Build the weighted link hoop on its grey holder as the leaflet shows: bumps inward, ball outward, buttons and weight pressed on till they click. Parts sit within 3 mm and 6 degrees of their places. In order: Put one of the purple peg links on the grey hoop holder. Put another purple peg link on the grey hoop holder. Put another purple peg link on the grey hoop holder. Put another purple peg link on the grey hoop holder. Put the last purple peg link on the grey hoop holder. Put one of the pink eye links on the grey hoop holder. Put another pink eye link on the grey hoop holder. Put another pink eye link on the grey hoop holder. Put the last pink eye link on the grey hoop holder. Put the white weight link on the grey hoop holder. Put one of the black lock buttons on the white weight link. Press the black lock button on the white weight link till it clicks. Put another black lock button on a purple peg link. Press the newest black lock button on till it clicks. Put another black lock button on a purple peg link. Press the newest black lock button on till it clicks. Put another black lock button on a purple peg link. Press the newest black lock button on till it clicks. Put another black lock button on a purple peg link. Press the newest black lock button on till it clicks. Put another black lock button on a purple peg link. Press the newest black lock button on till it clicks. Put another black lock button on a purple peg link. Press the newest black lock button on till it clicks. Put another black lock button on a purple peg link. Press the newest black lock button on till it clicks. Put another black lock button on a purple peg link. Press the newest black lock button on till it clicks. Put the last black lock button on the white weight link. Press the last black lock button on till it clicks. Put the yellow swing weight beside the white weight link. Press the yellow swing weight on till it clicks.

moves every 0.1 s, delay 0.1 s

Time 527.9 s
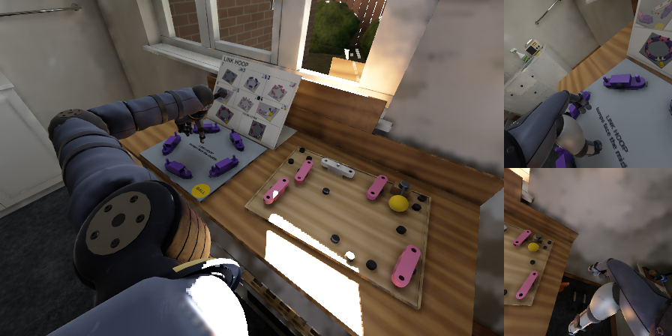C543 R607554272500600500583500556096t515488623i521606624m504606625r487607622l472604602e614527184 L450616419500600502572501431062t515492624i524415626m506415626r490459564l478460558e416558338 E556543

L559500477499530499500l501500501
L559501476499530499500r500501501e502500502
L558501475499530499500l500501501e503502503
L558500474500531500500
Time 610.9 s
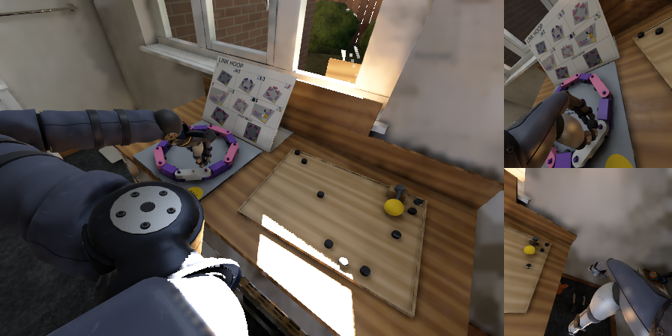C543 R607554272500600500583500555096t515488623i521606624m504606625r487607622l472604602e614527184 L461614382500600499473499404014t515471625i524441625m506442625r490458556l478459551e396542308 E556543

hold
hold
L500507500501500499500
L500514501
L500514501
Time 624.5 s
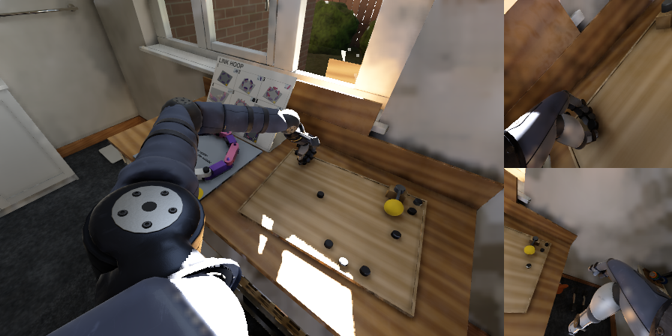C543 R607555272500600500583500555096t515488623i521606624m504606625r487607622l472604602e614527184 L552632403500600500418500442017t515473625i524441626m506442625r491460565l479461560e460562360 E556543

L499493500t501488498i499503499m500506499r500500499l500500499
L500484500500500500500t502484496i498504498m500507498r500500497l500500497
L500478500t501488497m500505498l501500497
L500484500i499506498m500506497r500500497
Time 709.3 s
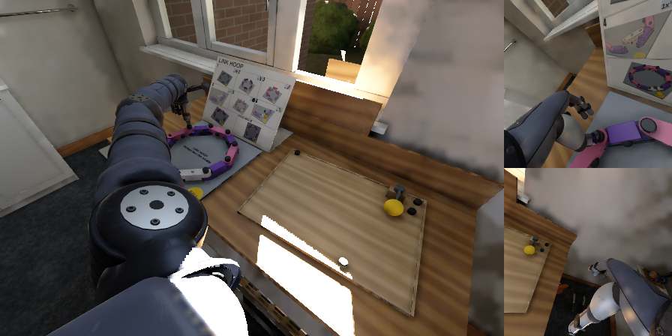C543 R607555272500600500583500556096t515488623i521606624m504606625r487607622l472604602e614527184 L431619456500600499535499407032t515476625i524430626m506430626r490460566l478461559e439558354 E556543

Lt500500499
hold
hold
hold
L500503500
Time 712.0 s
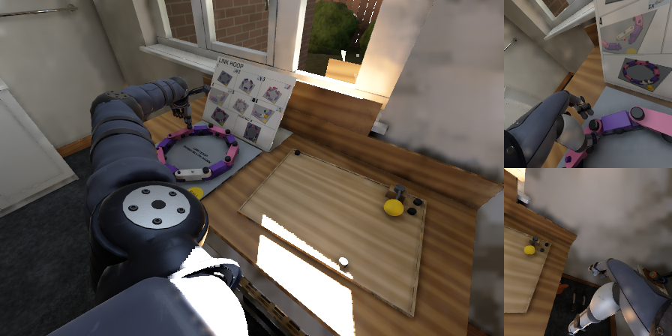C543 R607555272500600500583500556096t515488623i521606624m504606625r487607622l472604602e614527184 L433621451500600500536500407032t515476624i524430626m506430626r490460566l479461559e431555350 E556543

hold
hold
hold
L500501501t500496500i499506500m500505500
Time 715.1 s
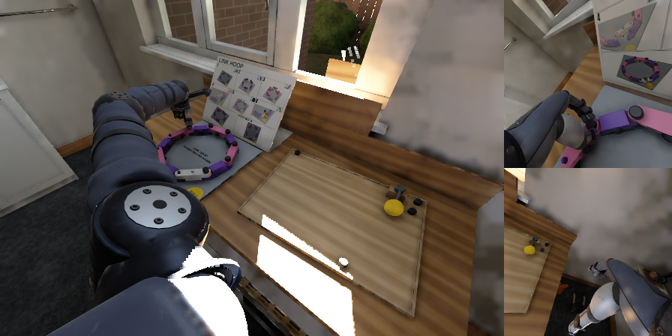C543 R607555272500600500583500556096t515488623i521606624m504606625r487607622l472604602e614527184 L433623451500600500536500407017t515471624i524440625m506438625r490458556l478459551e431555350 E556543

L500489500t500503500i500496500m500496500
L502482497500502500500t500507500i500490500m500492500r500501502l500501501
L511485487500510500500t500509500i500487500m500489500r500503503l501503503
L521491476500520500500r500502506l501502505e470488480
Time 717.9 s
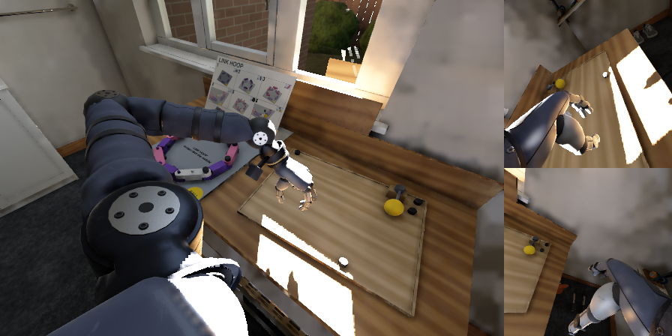C543 R607554272500600500583500555096t515488623i521606624m504606625r487607622l472604602e614527184 L531616338499600500406499534042t515482624i524424625m506425625r490460566l478461560e431554350 E556543

L541500453500512499500e556508521
L541501453500511499500e560505518
L539509456500509499500
L534519461500507500500
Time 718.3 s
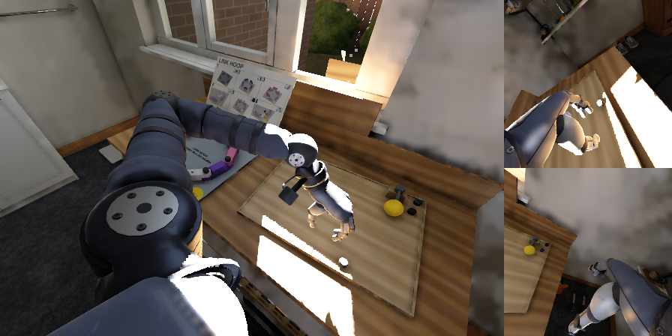C543 R607555272500600500583500555096t515488623i521606624m504606625r487607622l472604602e614527184 L550617315500600500415500552042t515482624i524424625m506425625r490460566l478461560e462559360 E556543

L522523474500504500500
L509522489500502499500
L501514498
L499505500
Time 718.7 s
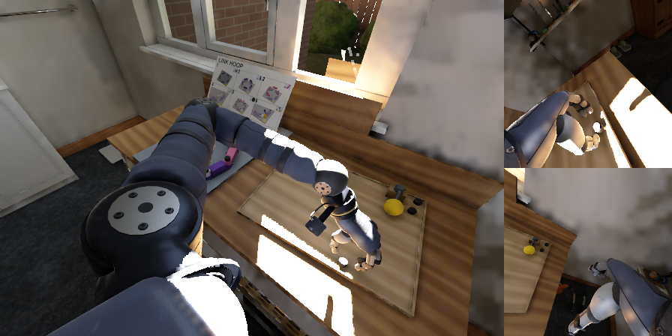C543 R607554272500600500583500555096t515488623i521606624m504606625r487607622l472604602e613527184 L558625306499600501418499557042t515482624i524424625m506425625r490460566l478461560e472563361 E556543

hold
L500500500
hold
hold
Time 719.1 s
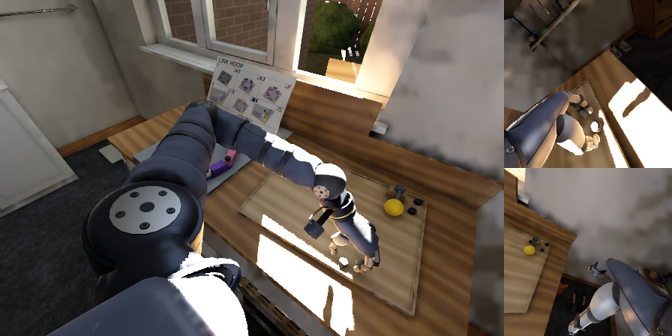C543 R607554272500600500583500556096t515488623i521606624m504606625r487607622l472604602e613527184 L558626306500600500418500557042t515482624i524424625m506425625r490460566l478461560e472564361 E556543

L500507501t500496500i500504500m500504500
L500514501t500495500i500505500m500505500
L500514500t500495500i500505500m500505500
L500509500t500496500i500505500m500505500
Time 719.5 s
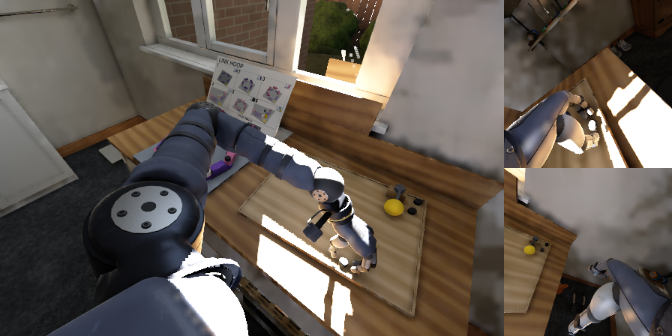C543 R607554272500600500583500555096t515488623i521606624m504606625r487607622l472604602e614527184 L558631306500600500418500557033t515477624i524429625m506429625r490460566l478461560e472566360 E556543

L500504501t500496500i500505500m500505500
L500502500t500496500i500505500m500505500
L500501500t500495500i500505500m500505500
Lt500495500i500505500m500505500
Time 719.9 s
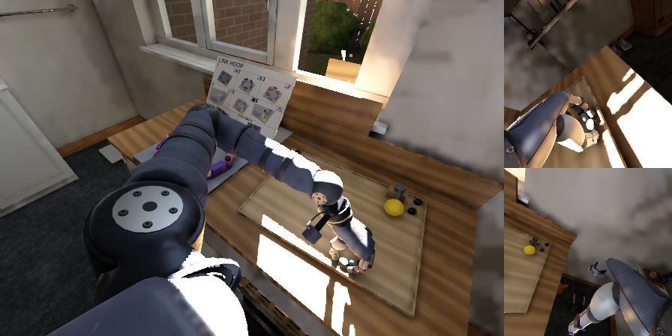C543 R607554272500600500583500555096t515488623i521606624m504606625r487607622l472604602e614527184 L558632306500600500418500557025t515475625i524435625m506435625r490460566l478461560e472566360 E556543

L500501500499500500500t500494500i500505500m500505500
Lt500494500i500505500m501505500
Lt500493500i500506500m501505500
Lt500495498i499501499m500501499
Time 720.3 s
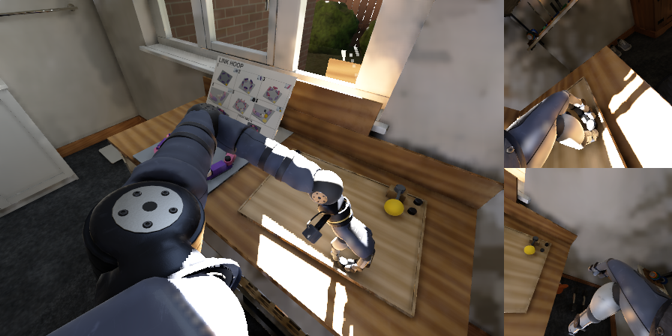C543 R607554272500600500583500556096t515488623i521606624m504606625r487607622l472604602e614527184 L558631306500600500418500557016t515472626i524441626m507441626r490460566l478461560e472566360 E556543

Lt501491497i499502498m499503498r500500499l501500499
L500501500t501486496i499504498m499504497r500500497l501500497
L500497500t501486496i499506498m500505497
L500492500m500505498r500500497l501500497
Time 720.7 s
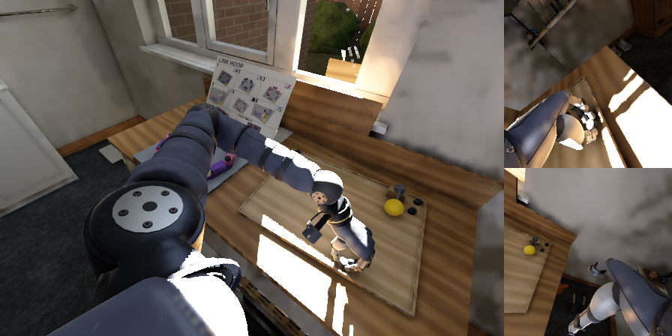C543 R607554272500600500583500555096t515488623i521606624m504606625r487607622l472604602e614527184 L558631306500600500418500557014t515469624i524440625m506440625r490460564l479461558e472566360 E556543

L500484500t501489497i498507498r500500497l501499497
L500479499r500500497
L500484500
Li499507498r500499497l500500498
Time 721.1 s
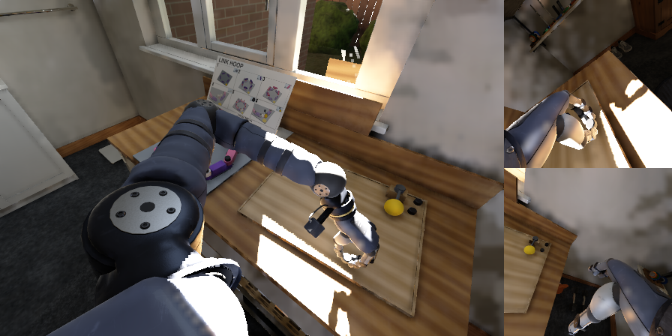C543 R607554272500600500583500555096t515488623i521606624m504606625r487607622l472604602e614527184 L558625306500600500418500557014t515469624i524440625m506440625r490460561l479460554e472564361 E556543

hold
hold
Lr500499498l500499499
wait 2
L498489502500498500500t500489497r499499499l500499499
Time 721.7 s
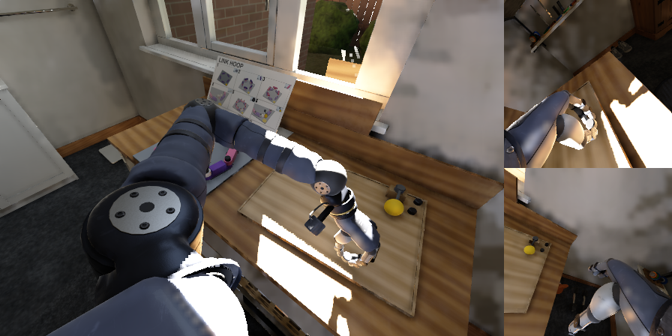C543 R607554272500600500583500556096t515488623i521606624m504606625r487607622l472604602e614527184 L558624306500600500418500557014t515469624i524440625m506440625r490459557l479459552e471563361 E556543

L494479508500496500500
L483478524500488500500
L471484539500480500500
L464491548500475500500
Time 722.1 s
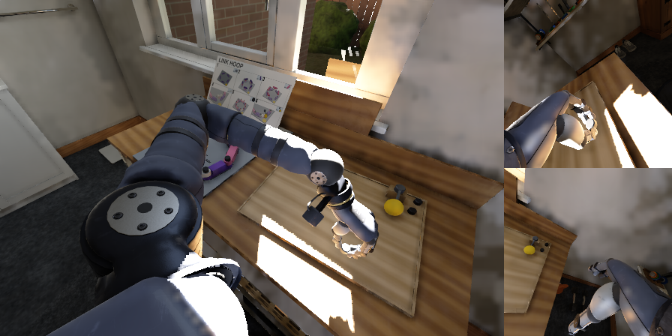C543 R607555272500600500583500556096t515488623i521606624m504606625r487607622l472604602e613527184 L553617313500600500411500546014t515469624i524440625m506440625r490458556l478458551e457559360 E556543

L461497549500474500500
L461499549500474501500
L460500548500474501500
L459500548500474500500
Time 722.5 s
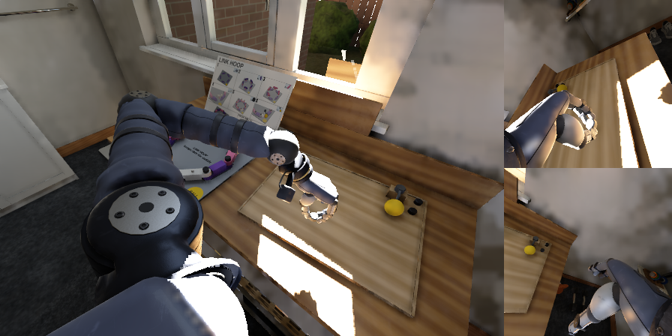C543 R607554272500600500583500556096t515488623i521606624m504606625r487607622l472604602e614527184 L539615331500600499401500514014t515469624i524440625m506440625r490458556l478458551e438556354 E556543

L458500547501474500500
Re500500501 L458499547501473501500e463493471
L458499546500473501500
L457499545500474500500
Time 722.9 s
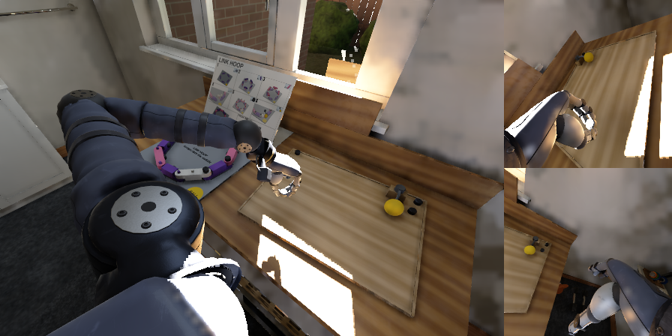C543 R607554272500600500583500555096t515488623i521606624m504606625r487607622l472604602e614527184 L519615354500600500405500470014t515469624i524440625m506440625r490458556l478458551e416551339 E556543

L455500544500474501500
L455500543500473501500e482497479
L454500543501473500500e483499479
L454499543501474500500e486499482
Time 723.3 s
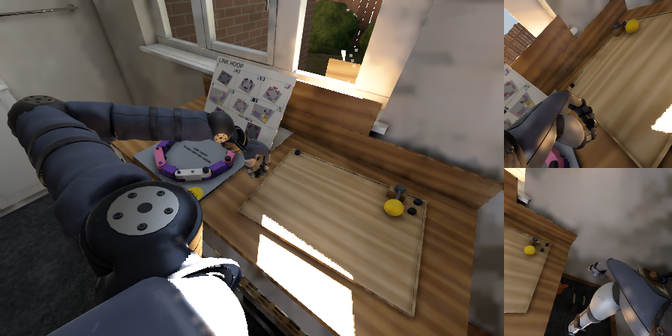C543 R607555272500600500583500556096t515488623i521606624m504606625r487607622l472604602e614527184 L503615371500600499420499440014t515469624i524440625m506440625r490458556l478458551e409549331 E556543

L453499542500474501500e491499487
L453499541500473501500e494500491
L451500540501473501500e494500492
L451499539501474500500e497500495
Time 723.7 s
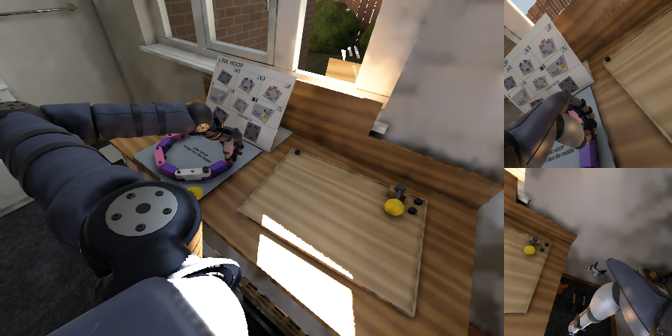C543 R607554272500600500583500556096t515488623i521606624m504606625r487607622l472604602e614527184 L483614389500600499450499414014t515469624i524440625m506440625r490458556l478458551e404548325 E556543

L450499538500474500500e499500498
L450500537500473501500e501504502
L450499537501473501500
L449500536501474501500
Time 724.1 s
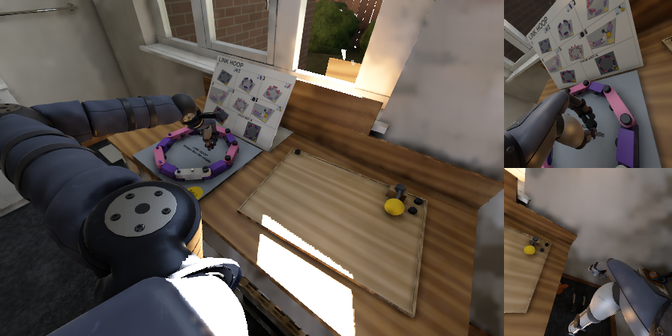C543 R607554272500600500583500556096t515488623i521606624m504606625r487607622l472604602e614527184 L459615408500600500492500400014t515469624i524440625m506440625r490458556l478458551e404549325 E556543

L448500534500474500500
L449499534500474500500
L448499533500474501500
L447500533500474501500e514506518
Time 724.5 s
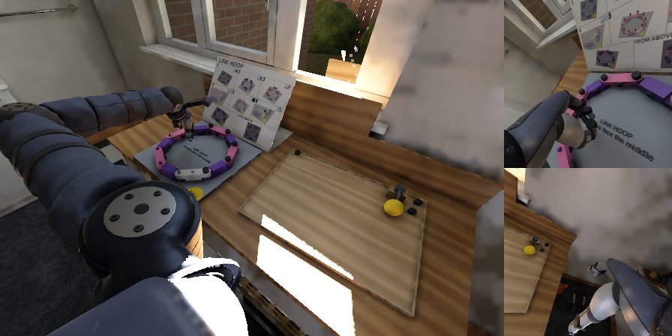C543 R607555272500600500583500555096t515488623i521606624m504606625r487607622l472604602e614527184 L436615423501600499530499405014t515469624i524440625m506440625r490458556l478458551e408549330 E556543

L449500531501475501500
L460499524501480501500t501490497m500506497r500499499
L474499515500487501500
L488500507500493501500
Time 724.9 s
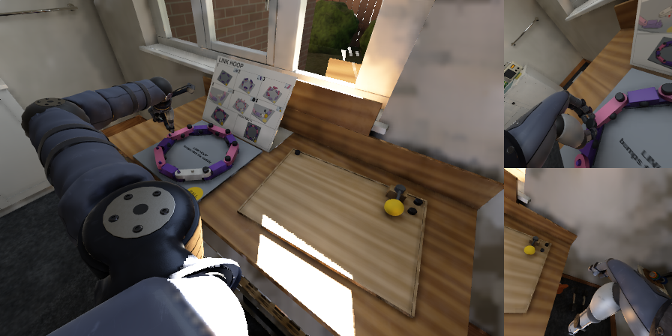C543 R607554272500600500583500556096t515488623i521606624m504606625r487607622l472604602e614527184 L418614433501600500557499418014t515469624i524440625m506440625r490458556l478458551e413551335 E556543

L496500502
hold
hold
hold
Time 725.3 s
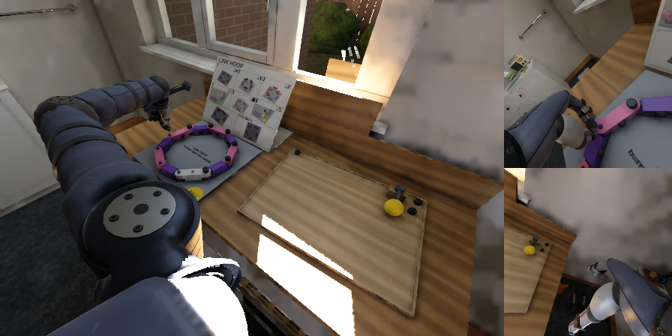C543 R607554272500600500583500555096t515488623i521606624m504606625r487607622l472604602e614527184 L415614435500600500562500422014t515470624i524440625m506441625r490457556l478458551e415551338 E556543

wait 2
L501507502
L501513503501501499500
L501514502
L500510501500500500500
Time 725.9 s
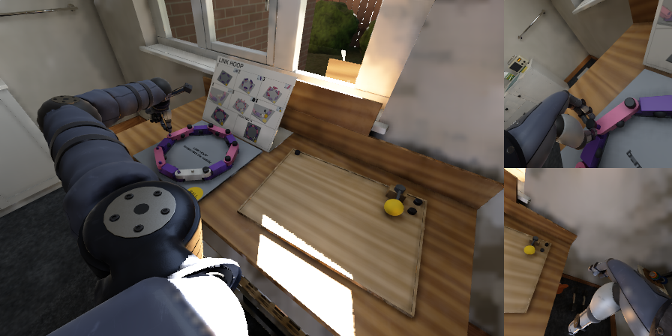C543 R607554272500600500583500556096t515488623i521606624m504606625r487607622l472604602e614527184 L415617436500600500562500421014t515470624i524440625m506441625r490457556l478458551e416552339 E556543

L500507500
L500505500
L500505500
L500505500
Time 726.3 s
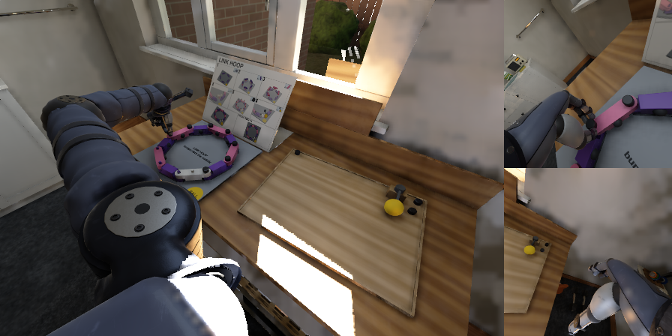C543 R607554272500600500583500556096t515488623i521606624m504606625r487607622l472604602e614527184 L415621436500600500562500421014t515470624i524440625m506441625r490457556l478458551e416552339 E556543

L500504499m500504499
L500503500
hold
hold
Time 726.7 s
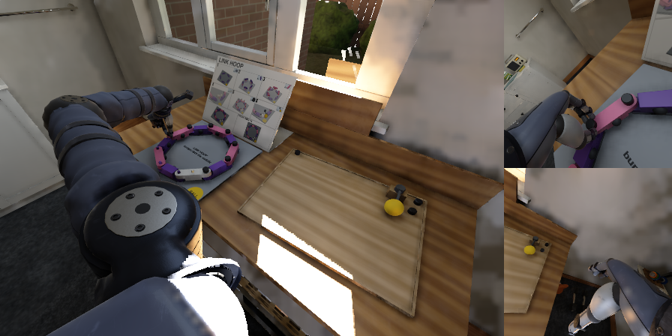C543 R607554272500600500583500556096t515488623i521606624m504606625r487607622l472604602e614527184 L415623436500600500562500421014t515470624i524441625m506441625r490457556l478458551e417552340 E556543

hold
hold
hold
Lt501494499i499503499m500503499
L500499500t500501500i500501500m500501500
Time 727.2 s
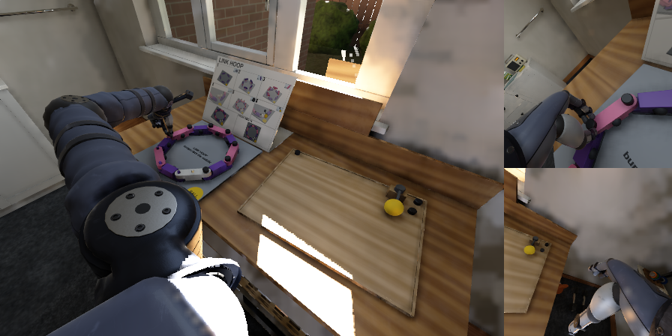C543 R607554272500600500583500555096t515488623i521606624m504606625r487607622l472604602e614527184 L415622436500600500562500421014t515470624i524440625m506441625r490457556l478458551e417552340 E556543

L500498500t500501500i500498500m500498500
L501497500t500502500i500497500m500497500
L501493499t500503500i500496500m500496500
L500489499t500507500i500492500m500491500r500501502l500501501
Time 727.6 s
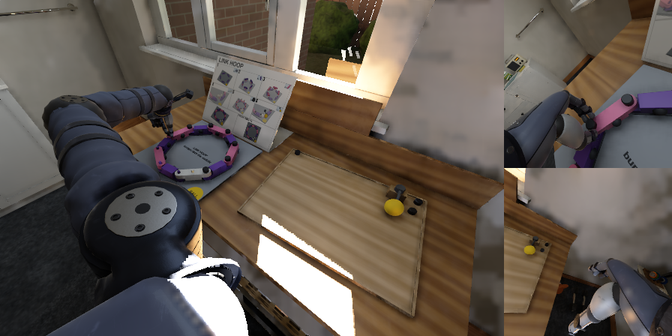C543 R607554272500600500583500555096t515488623i521606624m504606625r487607622l472604602e614527184 L416622436500600500562500421019t514472625i524438625m506438625r490457556l478458551e417552340 E556543

L499489500t500504500r500503503l501503503
L499491502m500495500r500502506l500502505
L493496508r500501504l500501503
L488500514l500500502
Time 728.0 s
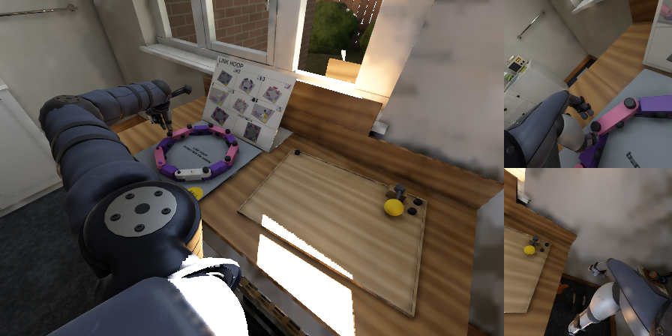C543 R607554272500600500583500555096t515488623i521606624m504606625r487607622l472604602e614527184 L415617437500600500562500421032t514477625i524431625m506430625r490460561l478461555e416551339 E556543

L490503511r500500502l501500502
L496504504
L499504500r500500502l501500502
Lr500500502l500500502
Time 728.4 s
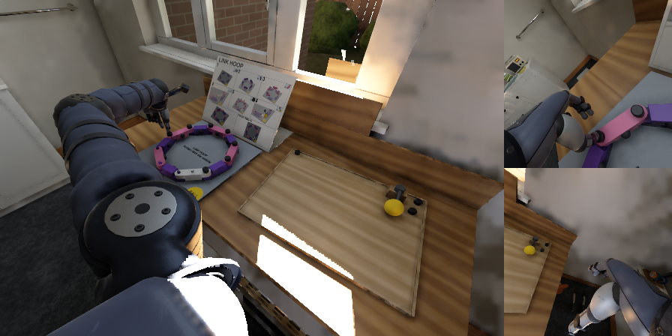C543 R607554272500600500583500556096t515488623i521606624m504606625r487607622l472604602e614527184 L412619441500600500562500421032t514477625i524430625m506430625r490460563l479461557e420552342 E556543

L500501500r500500502
Lt501499500r500500502l500500501
hold
hold
hold
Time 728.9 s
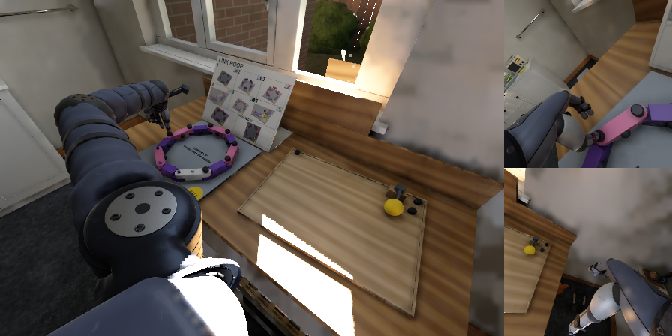C543 R607554272500600500583500556096t515488623i521606624m504606625r487607622l472604602e614527184 L412619441500600500562500421032t515477624i524430625m506430625r490460566l478461559e420552342 E556543

L500504500
L500506500
L500508500
L499509501
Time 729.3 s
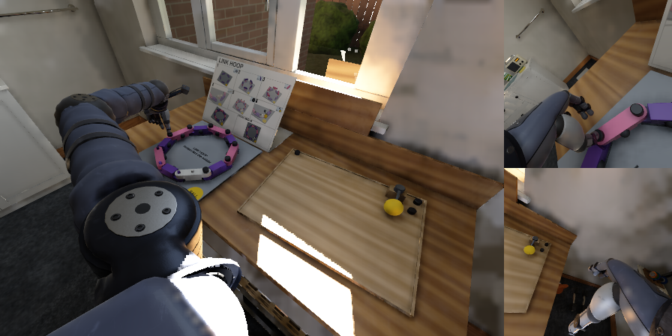C543 R607554272500600500583500555096t515488623i521606624m504606625r487607622l472604602e613527185 L412619441501600500562500421031t515476624i524430625m506430625r490460566l478461559e420552343 E556543

Lt501500500
hold
L500504502
L500501501
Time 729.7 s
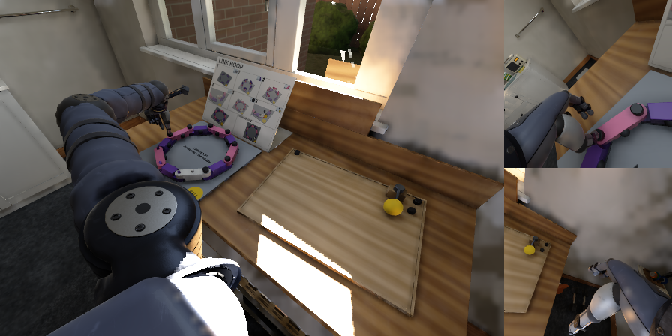C543 R607555272500600500583500556096t515488623i521606624m504606625r487607622l472604602e613527185 L412620441501600500562499421031t515476624i524430625m506430625r490460566l478461559e420553343 E556543

L500500501
Lt501500501
hold
Lt501500500
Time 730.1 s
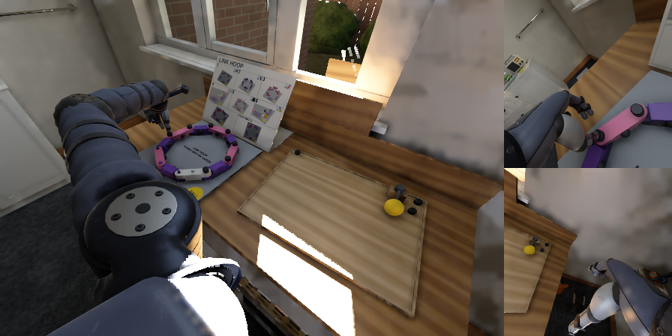C543 R607554272500600500583500555096t515488623i521606624m504606625r487607622l472604602e614527184 L412619440501600500562500421031t515476625i524430625m506430625r490460566l478461559e420552342 E556543

hold
Lt501501500
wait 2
L500497501
L501495499
L507495492
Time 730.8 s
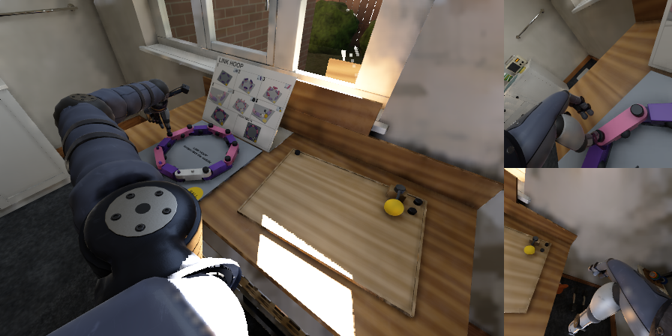C543 R607554272500600500583500556096t515488623i521606624m504606625r487607622l472604602e614527184 L412619441500600500561500421032t516477625i524430625m506430625r490460566l478461559e420552342 E556543

L512498485t499500500
L509502488
L504507495
L501511500
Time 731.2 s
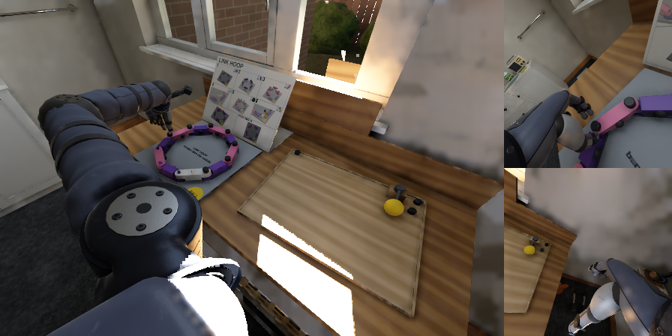C543 R607554272500600500583500555096t515488623i521606624m504606625r487607622l472604602e614527184 L415618436500600501562500421032t515477625i524430625m506430625r490460566l478461559e416551339 E556543

L500511501
L500506500
hold
hold
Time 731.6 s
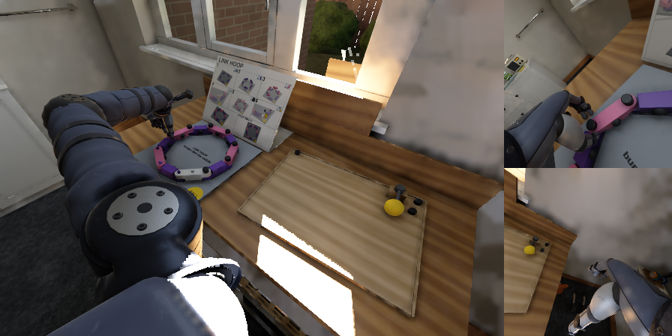C543 R607554272500600500583500556096t515488623i521606624m504606625r487607622l472604602e614527184 L416622436500600500562500421032t515477625i524430625m506430625r490460566l478461559e417551340 E556543

hold
L500501500t500495500i500505500m500504500
Lt500494500m500505500
L500501500t500494500i500506500m500505500
Lt500495500i500506500m500505500
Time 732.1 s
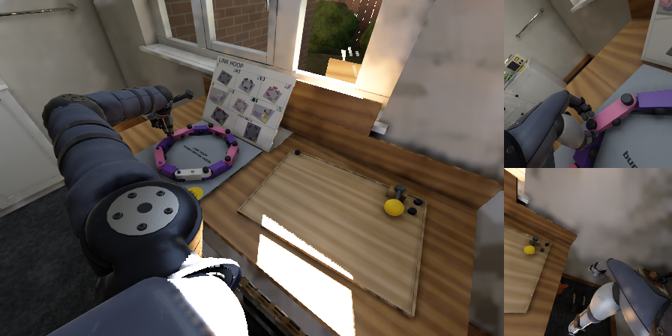C543 R607554272500600500583500556096t515488623i521606624m504606625r487607622l472604602e614527184 L415622436500600500562500421023t515472625i524435626m506434625r490460566l478461559e417551340 E556543

Lt500495500i500506500m500505500
Lt500501500i500506500m500505500
Lt500497499i499502499m500501499
Lt501492498i499503499m500502499r500500499
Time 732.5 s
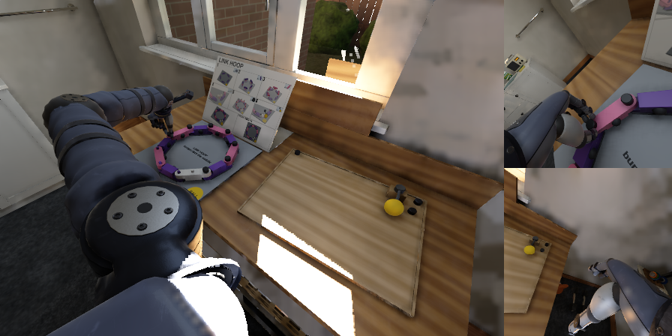C543 R607554272500600500583500555096t515488623i521606624m504606625r487607622l472604602e614527184 L415622436500600500562500421017t515471625i524440626m506438625r490460566l478461559e417551340 E556543

Lt501487496i499504498m500503498r500500497l501500497
Lm500504498
Lt501489497i499505498m500505498r500500497
Lr500500497l501499497
hold
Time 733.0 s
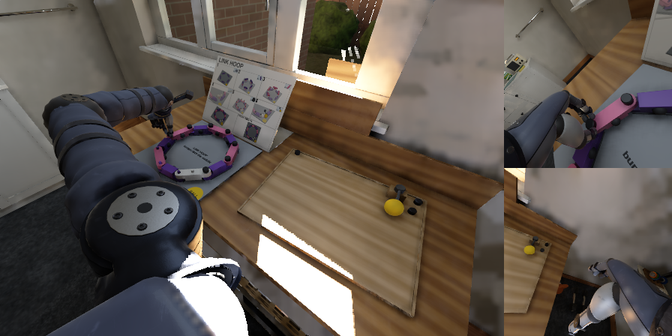C543 R607554272500600500583500555096t515488623i521606624m504606625r487607622l472604602e614527184 L415623436500600500562500421015t515469624i524440625m507438625r490460562l479461556e417551340 E556543

Lr500500497l500500498
L500499500t501489497i499506498m499506498r500499497l500500498
L500498500
L500497500t501488497r500499498l500499498
